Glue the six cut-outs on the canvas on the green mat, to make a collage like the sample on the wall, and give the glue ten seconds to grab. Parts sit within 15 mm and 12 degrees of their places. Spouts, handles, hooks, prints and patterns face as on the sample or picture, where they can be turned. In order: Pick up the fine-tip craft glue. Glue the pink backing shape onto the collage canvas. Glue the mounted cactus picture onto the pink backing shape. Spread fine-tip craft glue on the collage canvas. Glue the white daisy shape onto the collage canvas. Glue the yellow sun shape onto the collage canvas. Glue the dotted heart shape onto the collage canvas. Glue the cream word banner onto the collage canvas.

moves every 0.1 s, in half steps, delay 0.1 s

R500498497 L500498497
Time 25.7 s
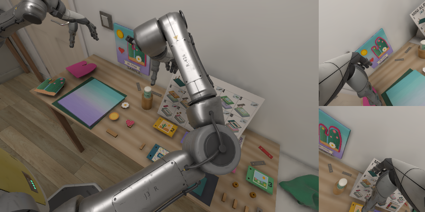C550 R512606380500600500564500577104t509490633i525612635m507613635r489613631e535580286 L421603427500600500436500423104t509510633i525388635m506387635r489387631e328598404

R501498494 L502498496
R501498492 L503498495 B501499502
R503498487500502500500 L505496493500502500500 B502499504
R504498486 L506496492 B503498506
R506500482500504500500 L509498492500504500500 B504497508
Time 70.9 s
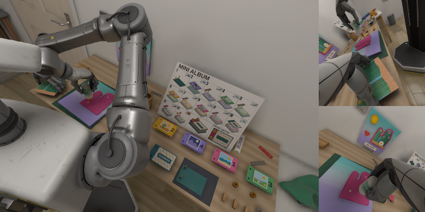C550 R429642385500600500571500571032t514524634i525573635m506572635r489567631e488557375 L360671414500600499403500523104t508518629i525379631m507379631r489379627e287610352

R535516473t497506499 Lt500500499i500507503m500506503r500504503
R516518484t497506499 Lt500500499i500502501m500506503r500504503
R505516493t497506499 Lt500496502m500505502r500505503
Rt497506499 Lm500501500r500506502
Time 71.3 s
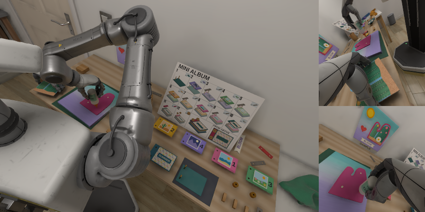C550 R433645381500600500571500571032t514524634i525573635m506572635r489567631e491558375 L360671414500600499403500523104t508518628i525382632m507385635r489384630e287610352

R502496499t497506499 Lt500500501i500504501m500502500r500506501
R500486497t497507499 Lt499497500i500507503m500504501r500502500
R500478497t497507499 Lt499496500r500501500
R500476497t497506499 Lt500494501i499507502m500504501r500499500
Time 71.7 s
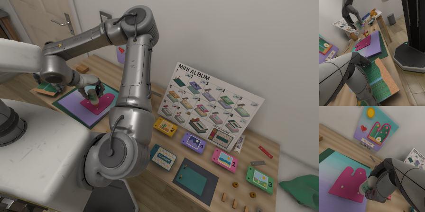C550 R433644381500600500571500571032t514525634i525573635m506572635r489567631e491558375 L360671414500600499403500523104t508517629i525383633m507386635r489386631e287610352

R502482499t497506499 Lt499495502i499508503
R502490499t497506499 Lt499495502r500501500
Rt497506499 Lt499495501
Rt497507499 Lt499495501
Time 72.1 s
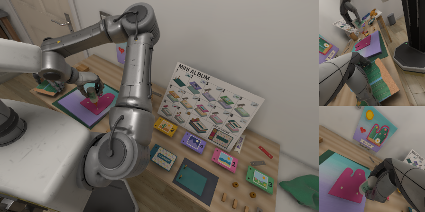C550 R433642381500600500571500571032t514524634i525573635m506572635r489567631e491556374 L360671414500600499403500523104t508517630i525383633m507386635r489386631e287610352

Rt497507499 Lt499495501
R508496494t497506498 L500498497t499496501
R523496486t497506498 L500490497t499496501
R546494477t497506498e536486491 L500482497t499495501
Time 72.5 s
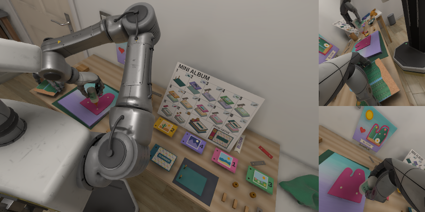C550 R434641381500600500571500571032t514524634i525573635m506572635r489567631e492556374 L359671414500600499403500523104t508517629i525383633m507386635r489386631e287610352

R571490464t497506499 L503474497t499495501i500506502
R588486455500498500500t497506499 L503470497t499495501
R594488453t497506499 L503470497t499495501
R585490458t497507499 L502478499t499495501
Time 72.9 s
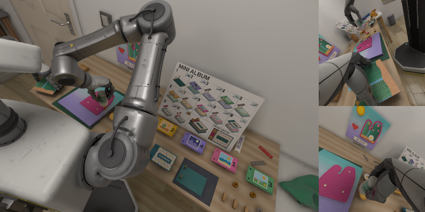C550 R450640374499600500570500572032t514524634i525573635m506572635r489567631e504553371 L360666414500600500403500523104t508517629i526384634m507387635r489386631e287607352

R562492469t497507499 L500488497t499495501
R539494481t497506499 Lt499495501
R518496490t497506499 Lt499495501
Rt497506499 Lt499495501
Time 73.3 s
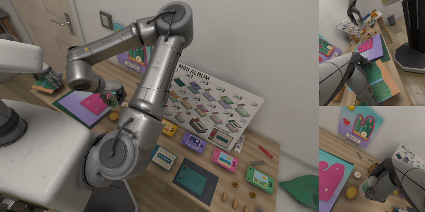C550 R461638368500600500570500572032t514524634i525573635m506572635r489567631e516551367 L360664414500600499403500523104t508517629i526384634m507387635r489386631e287606352

Rt497506499 L502498499t499495501
Rt497507499 Lt499495501
Rt497507499 Lt499495501
Rt497506499 Lt499495501
Rt497506499 L515498493500502500500
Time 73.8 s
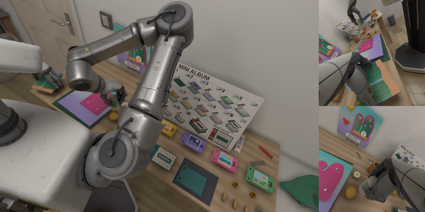C550 R461638368500600500570500571032t514525634i525573635m506572635r489567631e517551367 L360664414500600499403500523104t508517629i526384634m507387635r489386631e287606352

Rt498506499m500498500 L532498489500504500500
Rt498507499 L559496480498508501500
Rt498507498 L581496472496512501500
Rt498506498 L597496469494514502500
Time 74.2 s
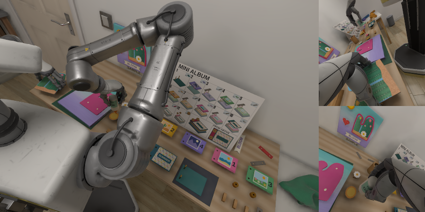C550 R461638368500600500570500571032t514525634i525573635m506572636r489567631e517551367 L366664412500600499403500526104t508517629i526384634m507387635r489386631e289609355

Rt498506498 L602496467494514502500
Rt497506499 L604496465496514501500
Rt497506499 L604498465494514499500
Rt497506499 L604498465494514499500
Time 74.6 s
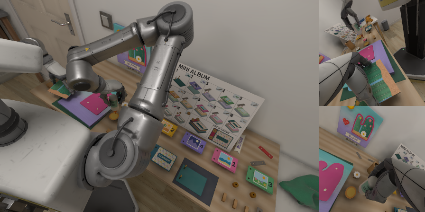C550 R461638368500600500570500571032t514525634i525573635m506573636r489567631e517551367 L387664405497600495407499536104t508517629i526384634m507387635r489386631e298618367

Rt497506499 L601496465494514502500
Rt497506499 L603496464494514502500
Rt497506499 L604498465496514501500
Rt497506499 L598500468494514499500
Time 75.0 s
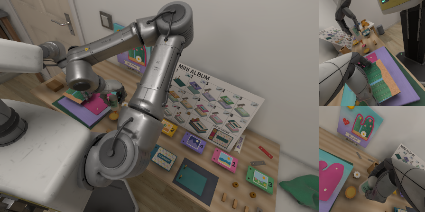C550 R461638368500600500570500571032t514524634i525573635m506572636r489567631e517551367 L412664398494599490412500547104t508517629i526384634m507387635r489386631e318628384

Rt497506499 L588502471494514499500t500495501i498504501
Rt497506499 L569508476496510501500
Rt497506499 L548516483
Rt497506499 L527518488
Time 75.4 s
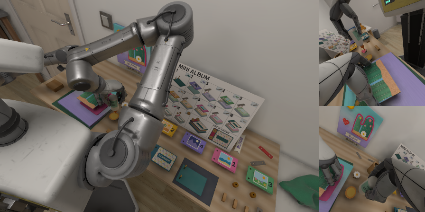C550 R461638368500600500570500571032t514524634i525573635m506572636r489567631e517551367 L427665393492599487416501554104t508517629i525384634m506387635r489386631e330632390

Rt497506499 L509516492
Rt497506499 L500510497
Rt497506499
Rt497506499
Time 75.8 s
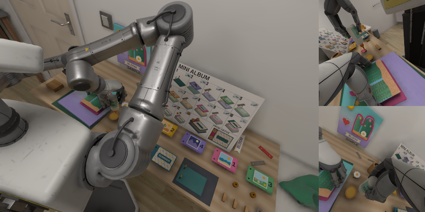C550 R461638368500600500570500571032t514524634i525573635m506572636r489567631e517551367 L430669392493599487416501554104t508517629i524384634m506387635r489386631e333634391

Rt497506499
Rt497506499 Lt499495501i500504501
Rt497506499 L500500497503500497500t499495501
Rt497506498 L500500497505500493500t499495501
Rt498506498 L499500498509500489500t499495501
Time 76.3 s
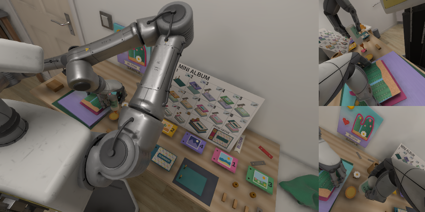C550 R461638368500600500570500571032t514524634i525573635m506572636r489567631e517551367 L430669392494599488416501554104t508517629i525385634m506387635r489386631e332635390

Rt497506499 L499502498513500487500t499495501
Rt497506499 L497502497511500488500t499495501
Rt497506499 L497500497508500491500t499495501
Rt497506499 L500500497t499494502
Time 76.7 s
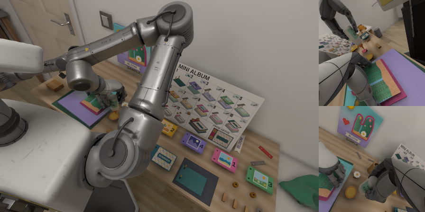C550 R461638368500600500570500571032t514524634i525573635m506572636r489567631e517551367 L430669392502600496416504554104t508518629i525385634m506387635r489386631e328636387

Rt497506499 Lt499494502
Rt497506499 Lt499494502
Rt497506499 Lt499494501
Rt497506499 Lt499495501i499503501
